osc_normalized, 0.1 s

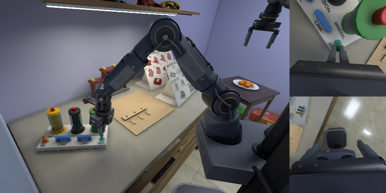R 440 -64 486, 0 0 -100, 0 -100 0, 110. L 28 691 84, 5 13 -99, 94 -35 0, 9. Base. Camera -482 463 603, 86 6 -50, 12 -99 8

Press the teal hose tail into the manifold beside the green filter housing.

[0.000, 0.000, 0.000, 0.000, 0.000, 0.000, -1.00, 0.000, 0.000, 0.000, 0.000, 0.000, 0.000, 0.99, 0.000, 0.000, 0.000]
